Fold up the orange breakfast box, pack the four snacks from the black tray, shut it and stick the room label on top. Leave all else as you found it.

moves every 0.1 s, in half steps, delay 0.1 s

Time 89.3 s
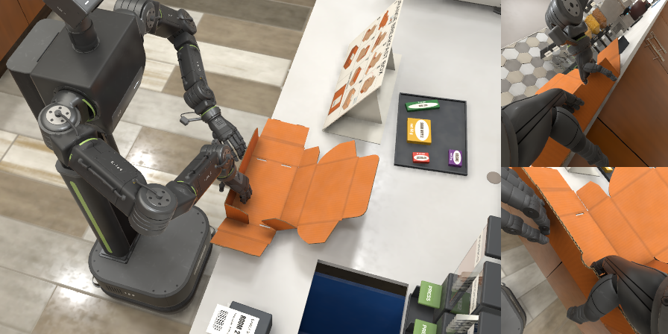C556 R475852469467594501594533497048t513509605i518568605m504569605r489570602l477574592e435772407 L472849502527590467443543570081t513510603i518411604m503410605r489410602l476411585e429812606

R508502500t504541485i499476494m500489497 L502500498l499500501
R506502499t499494501i500505501m500498501
R506502499t498477504i501512501m500502501 Ll501503502
R506502499t497468506i501515502 L500500500l501501500
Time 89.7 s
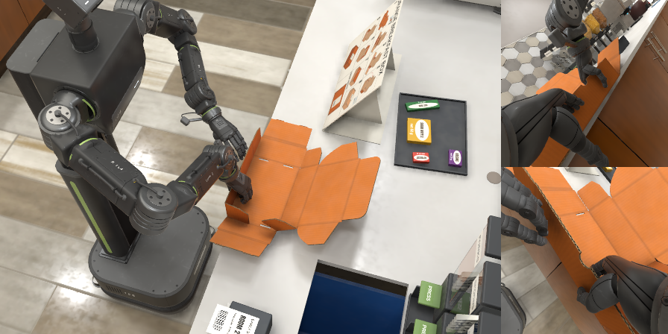C556 R477853469467594502594533497019t514529602i517558604m504563605r489567602l477568592e436772408 L472849502527590467443543571081t513510603i518411604m503410605r489410602l475412586e429812606

R508502500t499479501i500505500
R508504500 Ll500498499
R506504499
R504504499t501508500i500497500m500498500r500495500l500496500
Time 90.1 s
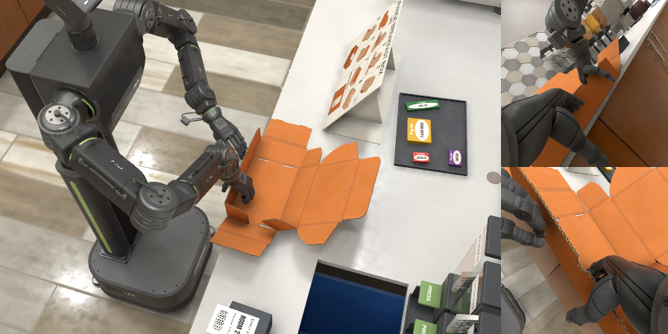C556 R478853469467594502594533497050t512502604i518564605m504565605r489567602l477568592e436772409 L473849502527590467443543571081t513510603i518411604m503410605r489410602l476412585e429812606

Rt501512500m500499500r500494500l500494500
Rt501512500
hold
R498502498
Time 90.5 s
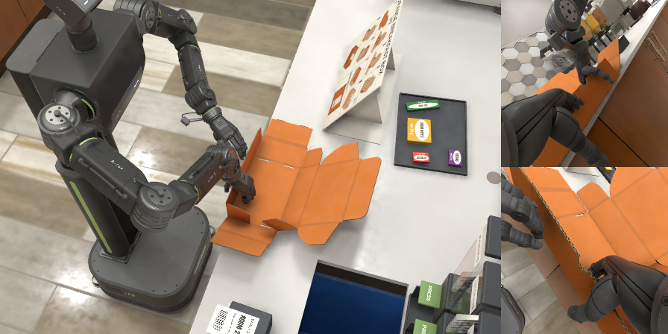C556 R479853469467594502594533497039t513511604i518561605m504564605r489561602l477562592e436772409 L473849502527590467443543571081t513510603i518411604m503410605r489410602l476412586e429812606

hold
Rt499500500i500505500m500502500r500506500l500506500
Rt499498500i500507500m500504500r500507500l500508500
R498504500t499492500i500511500m500509500r500511500l501510500
R494506501t500492500i500511501m500509501l501506500
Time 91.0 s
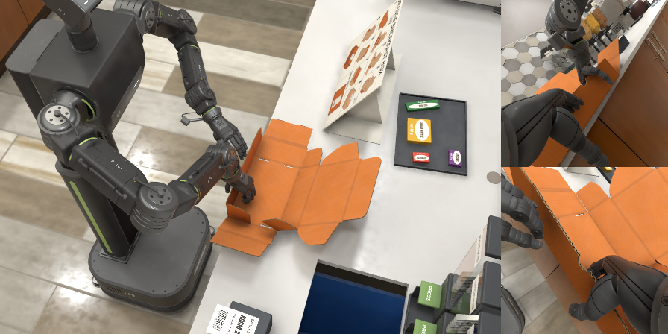C556 R479853469467594502594533497041t512511604i518564605m504566605r489567602l477569592e436772409 L473849502527590467443543570081t513510603i518411604m503410605r489410602l476412586e429812606

R492508500t500493500i500512501m500509501e503500505
R492510500t500496500i500513500m500509501l500502500
R492512500t500498500i501513500m500509501
R494514501i501514500 L497500504502502500500
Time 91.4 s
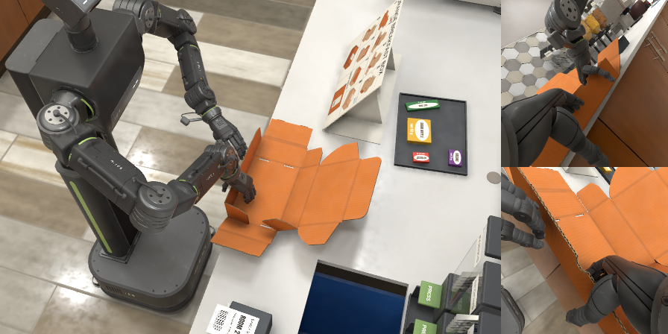C556 R478853469467595502594533497053t512503604i517567605m503570605r489573602l477574592e436771409 L472849502527590467443543571081t513510603i518411604m503410605r489410602l476412586e429812606

R494514501t501501500i501514500m500509501 L481498525506506503500
Ri501515499 L466496551509510506500
R496514501499500504500t500502500i502516499m500509501 L469496567517516509500
Rt500502500i502516499 L482494572522522512500
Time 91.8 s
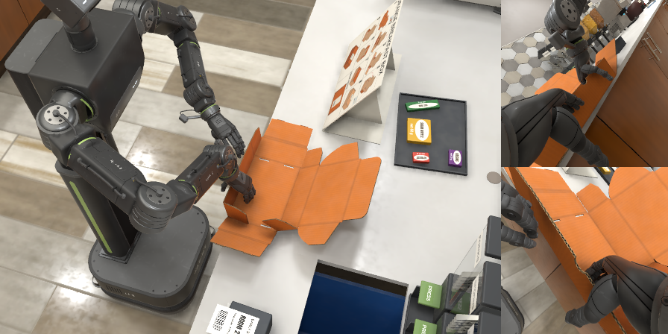C556 R477852469468595502595532496055t513503604i517569605m503572605r489573602l477575592e436771409 L469849507524592469445539574081t513510603i518411604m503410605r489410602l476412586e430806612

Rt500502500i502517498 L497496571526526515500
Rt500502500m500508501 L503496570530528516500
Rt500502500i502517498 L505496568529528518500
Ri503518498 L505494570529530518500
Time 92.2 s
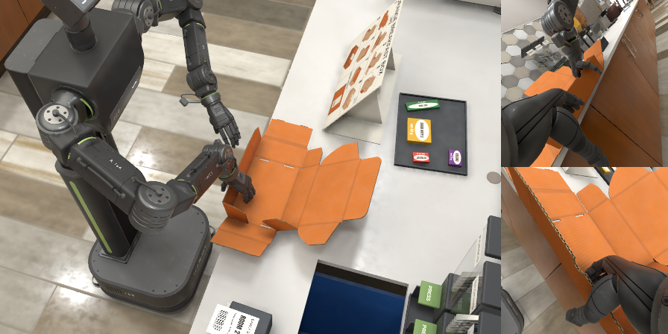C556 R477852469468595502595532496054t513505604i517570605m503573604r489573602l477575592e436771409 L467848519514597480455524586081t513510603i518411604m503410605r489410602l476412586e439790619

Rm500508502 L509492571529528518500
Rt499502501 L513494574528528515500
Ri503519498m501508502 L530496577522522512500
Rt499501500 L545496576517516509500
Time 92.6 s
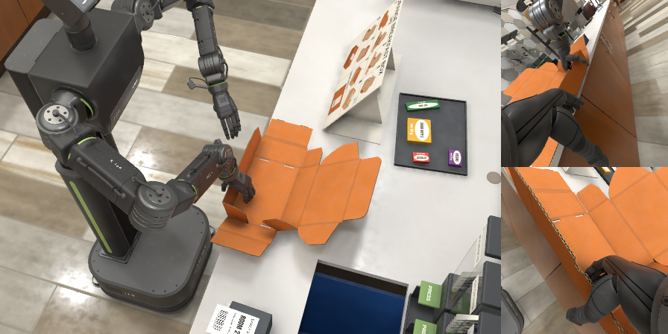C556 R477852469468595502595532496054t513506605i518572605m503573605r489573602l477575592e436771409 L468847531503600495468506594081t513510603i518411604m503410605r489410602l476412586e443777623

L542496557
hold
Ri502518498m501508501 L512500510502502502500
hold
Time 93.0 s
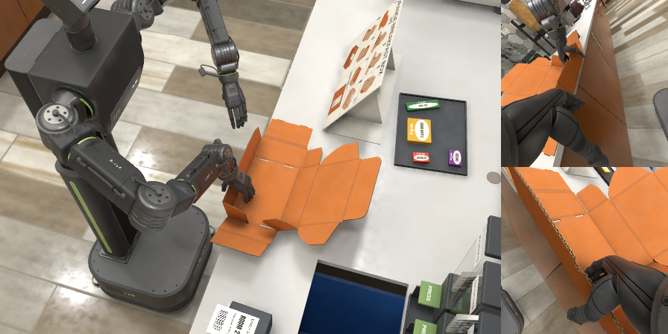C556 R477852469469595502595531496053t512507605i518572605m503573605r489573602l477575592e436771408 L473847540500600500473500596081t513510603i518411604m503410605r489410602l476412586e443772624

hold
Rt500499500
Rt501499500
Ri502519496
hold
Rm501507501 L504502501
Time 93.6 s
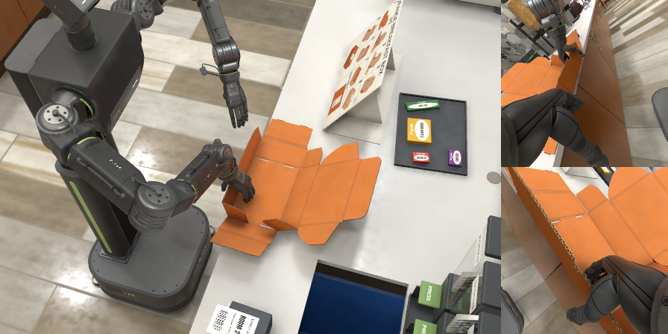C556 R477852469469595502595531496055t513506604i518573605m503574605r489573602l477575592e436771408 L474847540499600500473499596081t513510603i518411604m503410605r489410602l476412586e443772624

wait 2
Rm501506501
L502500498
Ri501518497
Rt499500500
L507504487
L513510466
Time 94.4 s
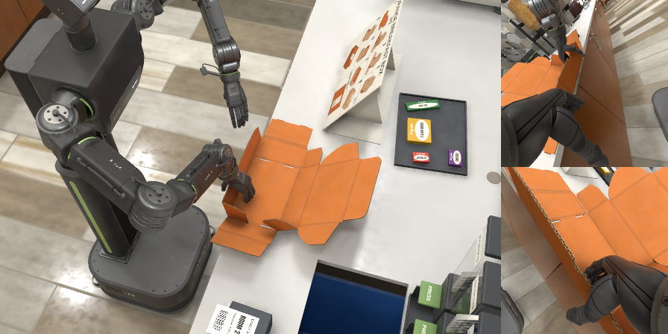C556 R477852469469595502595531496055t512506604i518573605m503574605r489573602l477575592e436771408 L474847540499600501473499596081t513510603i518411604m503410605r489410602l476412586e443772624

L527514452
L546514450
Rm501505501 L565508459
L576502474
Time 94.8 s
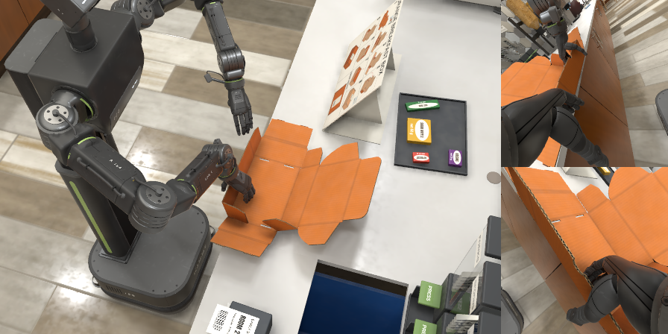C556 R477852469469595502595531496055t512505604i518573605m503574605r489573602l477575592e436771408 L478849533499600501473499596081t513510603i518411604m503410605r489410602l476412586e446778620

L582496477
L579492470
L571490456
Rt501500500 L562488442
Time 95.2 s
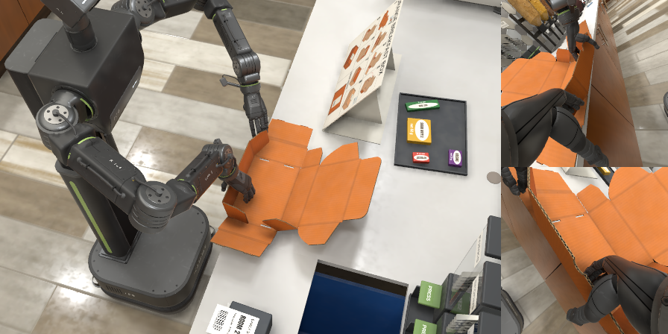C556 R477852469469595502595531496055t512506604i518573605m503574605r489573602l477575592e436771408 L492848528499600501473499596081t513510603i518411604m503411606r489410602l477412586e454785612

L546488429
Ri501518497 L527492420
Rm501505501 L503500417
L483506419m500499499
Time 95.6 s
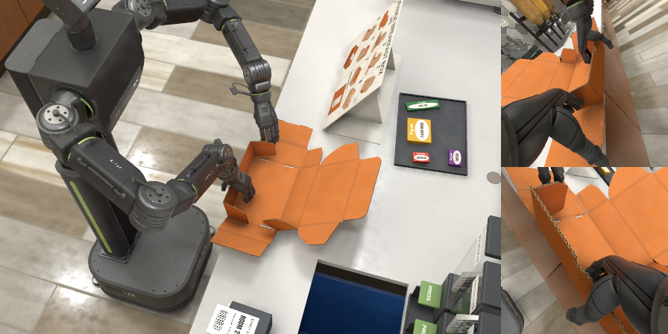C556 R477852469469595502595531496055t513506604i518573605m503573605r489573602l477575592e436771408 L498847516499600501473499596081t513510603i517413605m503410606r489410602l476412586e460790603

Ri500518497 L463512428
Rt499500500 L446516441
L447514459i501497499
L462510476
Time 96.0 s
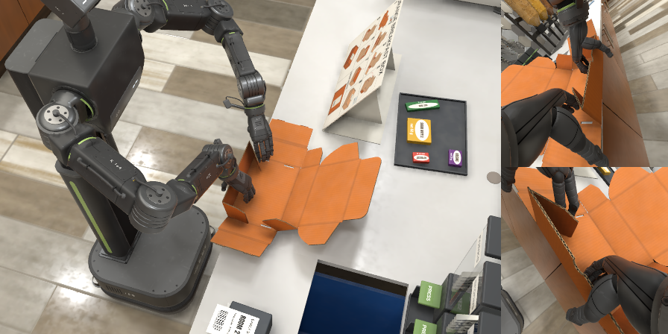C556 R477852469469595502595531496055t513505604i518573605m503573605r489573602l477575592e436771408 L491849505499600501473499596081t513510603i517411604m503410605r489410602l476412586e461796597

Rm501504501 L500500502e503492505
Rt500501500 L543490531
L570484560500498500500
L573484587500494500500
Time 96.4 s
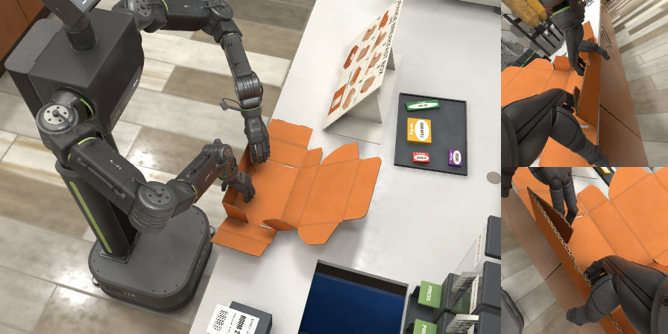C556 R477852469469595502595531496055t513505604i518573605m503573605r489573602l477575592e436771409 L492848507499600501473499596081t513510603i518410604m503410605r489410602l476412586e462795597

L569486600500488500500i500501500
L568492602500484500500
Rm501504500 L581496587500482500500
L600498562500482500500
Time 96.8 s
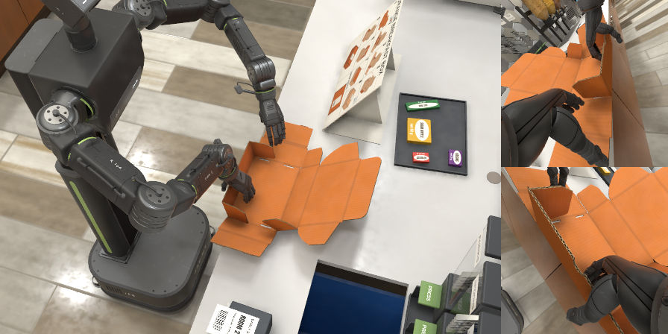C556 R477852469469595502595531496055t513506604i517573605m503573605r489573602l477575592e436771408 L506846524499600500466500594081t513510603i518411604m503410605r489410602l476412586e459787606

L613500536500482500500
L621502515500482500500
Rm501503501 L620506492500478498500
Ri502518497 L614512467502474498500
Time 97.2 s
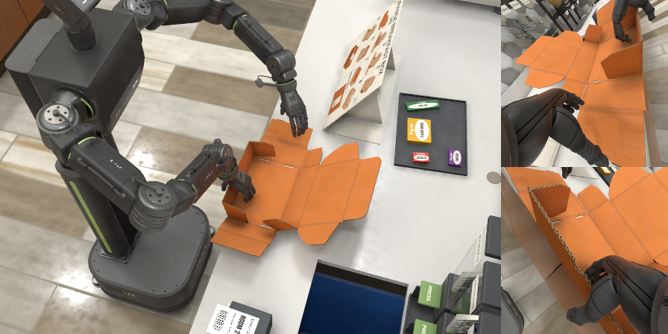C556 R477852469469595502595531496055t513506604i517573605m504574605r489573602l477575592e436771408 L525846529499600500456500590081t513510603i518411604m503410605r489410602l476412586e464788600

L610514445502472498500
L608516433502470498500
Rm500502501 L587514427500482498500
L549512424501506496500
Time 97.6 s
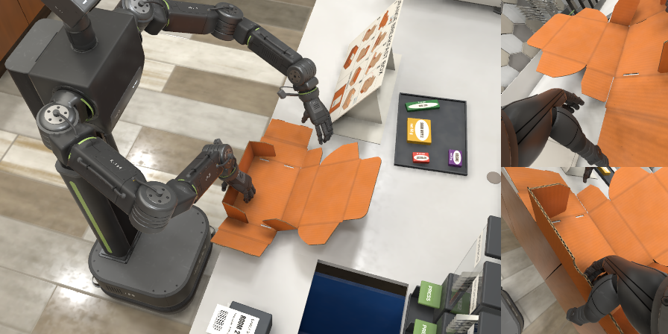C556 R477852469469595502595531496055t513506604i517573605m504573605r489573602l477575592e436771408 L542849519498600500443499582081t513510603i518411604m503410605r489410602l476412586e473792582

L511510431501524496500
L485506448501534496500
L471502482500528498500e500498502
Rm499502501 L459496521
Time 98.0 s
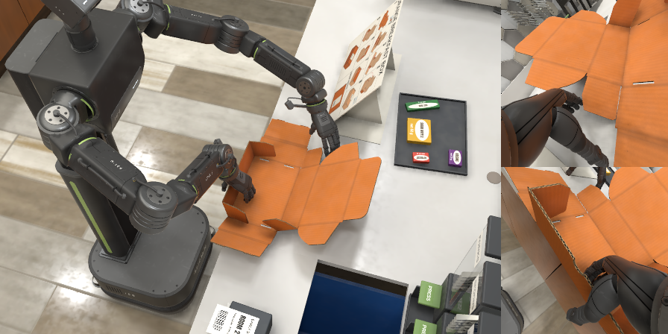C556 R477852469469595502595531497055t513506604i517572605m504573605r489573602l477575592e436771408 L543850511500600500454500589081t513510603i518411604m503410605r489410602l476412586e475792574

L446494537500506500500i500501501
Ri502519497 L430492525500500502500
L421490497500498502500
L422490473
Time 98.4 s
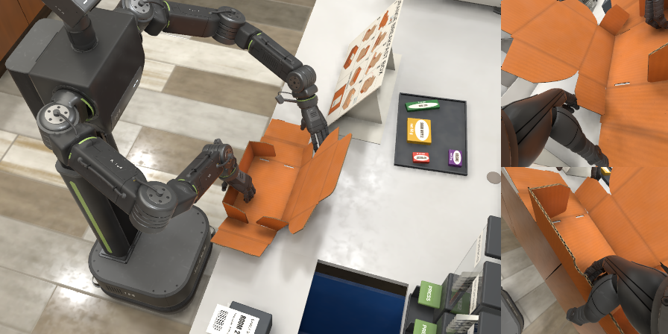C556 R477852469469595502595531496055t513506604i517573605m504573605r489573602l477575592e436771408 L532848515500600500457500590081t513510603i517411604m503410605r489410602l476412586e471792586

Ri503519497m499502501 L426494451502498502500i502502501
L435494437502496502500
Rt500500501 L442500428500492502500i501500500
L452506422500484500500
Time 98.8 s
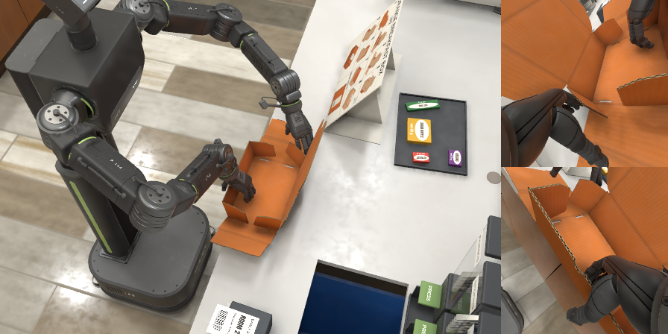C556 R477852469469595502595531496055t512506605i517573605m504573605r489573602l477575592e436771408 L521847506500600501455499589081t513510603i517414605m503410605r489410602l476412586e470793587

L467514418500478500500i502497499
Ri502510499m499501500r500499500l500499500 L488518412500472500500
Rt501513499i501495500m500496500r500495500l500494500 L504518427500476500500i501496498
Rt502527496i500485499m500492499 L507512454500484500500m501498500
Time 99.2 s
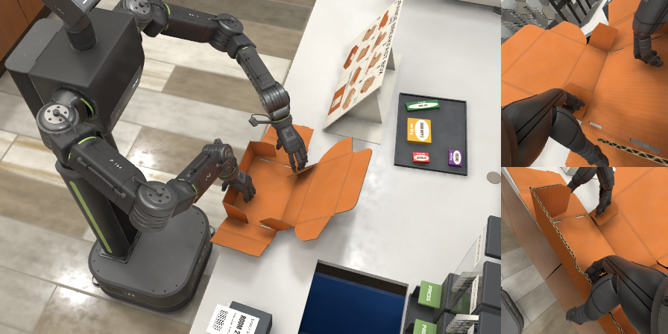C556 R478852469469595502595531496053t513507605i517572605m503573605r489571602l477572592e436771409 L518849493499600501443499582081t513510603i518413605m503412605r489411603l476412586e470798577

Rt503537490i500479497m500489498 L502500498500500500500i499497499
Rt501520495i500486499m500495499 L493488548500518500500i499497499
Ri500489499m500490500r500496500l500497500 L497478581500528500500e496462573
Rt499495502i500496500r500491500l500491500 L514478596498530500500
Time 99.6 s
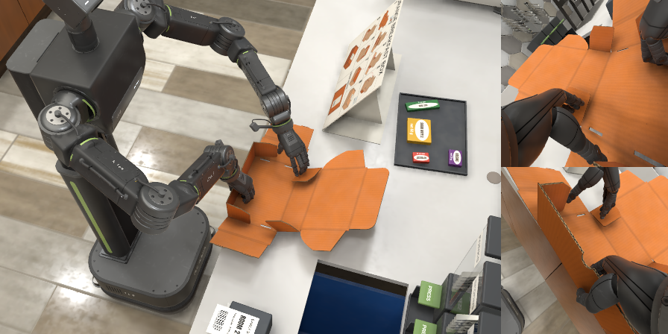C556 R478853469468595502595532497010t514536599i517554604m503562604r489567602l477568592e436772409 L518849497499600501447499585081t512510604i518411604m504410605r489410602l476412586e470796581

Rt499493503i500498500r500486500l500487500 L520482601498524500500
Rt499493503i500499500r500488500l500488500 L507486605
Rt500494502i500501501m500500501 L486488607m500501500
Rt500495501i500502501 L471488609
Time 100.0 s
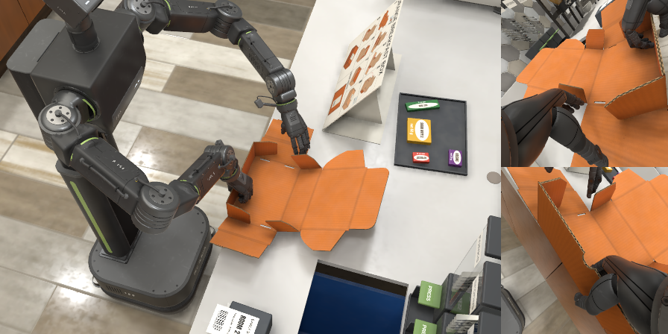C556 R478854469467594502594533496015t513528603i517554604m503556604r489553602l477554592e436772409 L519846514500600500456500590081t513510603i517411604m504410605r489410602l476412586e467790595

Rt500496501m500501501 L473490591
Rt500496501 L481494557
Ri500501501
Rt500497501i500502501
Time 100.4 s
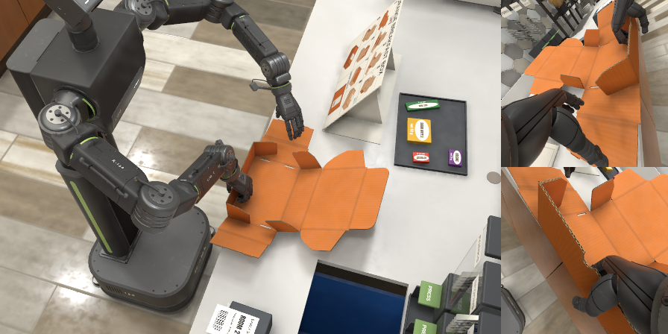C556 R477854469467594502594533496021t513523604i517555605m503556605r489552602l477553592e436772409 L516845526500600500457500590081t513510603i517411604m504411605r489410602l476412586e462787604

hold
Ri500502500m500501500
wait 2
L496498497
L494496499
hold
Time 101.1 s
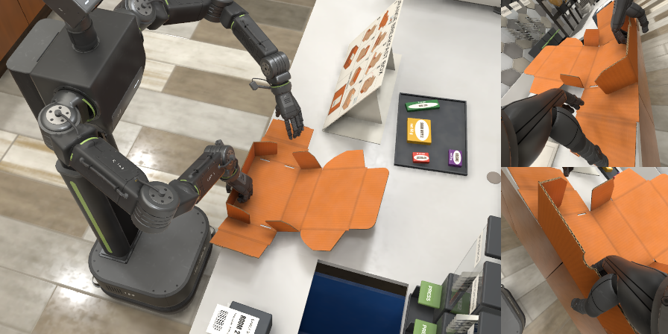C556 R477854469467594502594533496023t513520605i517555604m503557605r489552602l477553592e436772409 L516845526500600500456500590081t513510603i517411604m504411605r489410602l476412586e462787604

L496498499
Rt500499500
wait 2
L496526489509502504500
L495550481517502507500
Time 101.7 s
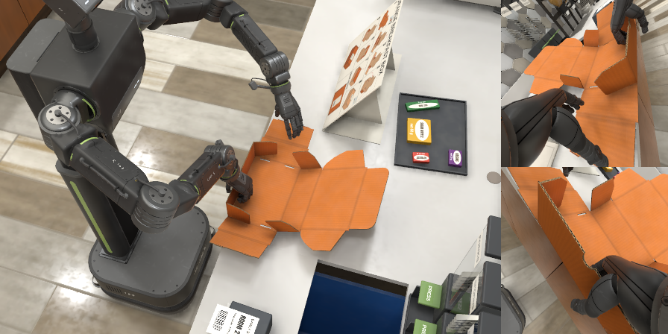C556 R477854469467594502594533496024t513519605i517555604m503557605r489552602l477553592e436772409 L516845526499600500456500590081t513510603i517411604m504411605r489410602l476412586e462787604

L496560479519502508500
L497550485513502507500
L497530493
hold
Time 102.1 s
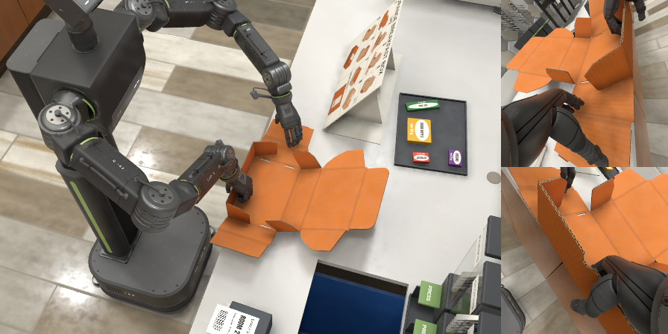C556 R477854469467594502594533496024t513519605i517555604m503557605r489552602l477553592e436772409 L515853523495600509458490590081t513510603i517411604m504411605r489410602l476412586e464791598

Lm500499501
hold
hold
R503504496498500487500 Lm500498501
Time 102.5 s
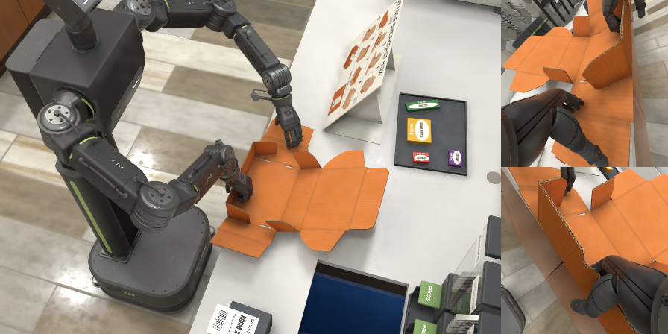C556 R477854469467594502594533496025t513519605i517556604m503557605r489552602l477553592e436772409 L515854523496600508458491590081t513510603i517411604m503411605r489410602l476412586e464791598

R509504498499500471500i500501500
R513502496499500461500t500499500m500501500r500501500l500501500
R515500497500500459500t500498500i500503500m500502500r500502500l500502500
R511500498500500469500t500497500i500503500m500503500r500503500l500503500 Lm500497501
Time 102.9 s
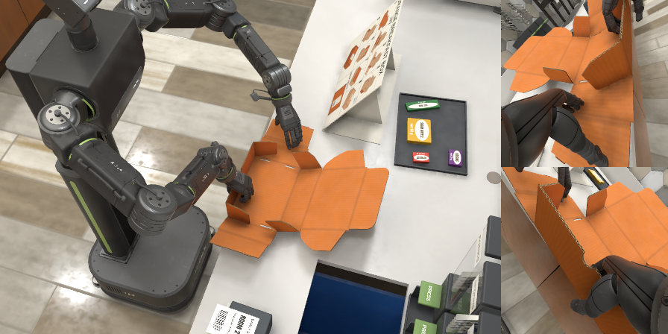C556 R480854469484599501599516496027t513518605i517557604m503558605r489553602l477554592e434775407 L515854523496600508458491590081t513510603i517411604m503411605r489410602l476412586e464791598

Rt500496500i500503500m500504500r500504500l500504500
Rt500491500i500509501m500509501r500513500l500512500
Rt500485500i500514501m500513501r500519500l499519500
Rt500479498i500518500m500517500r500518500l499521498 Lm500496501
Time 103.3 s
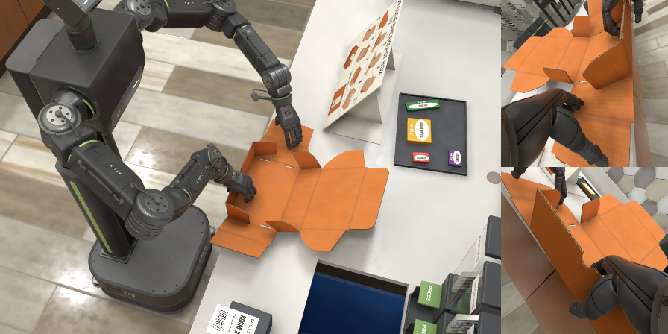C556 R481854469492600500600508496045t513509605i517566605m503567606r489566603l477567593e433776406 L515854523496600508458491590081t513510603i517411604m503412605r489410602l476412586e464791598

Rt500476497i500519500m500517500r500519500l500517495
R500500498t500476494i500515500m500521499r500516500l501510496
Rt500483493m500520498l500507497 Lm500495500
Ri500504499m500517498r500507499l499506497 L498510500506500503500
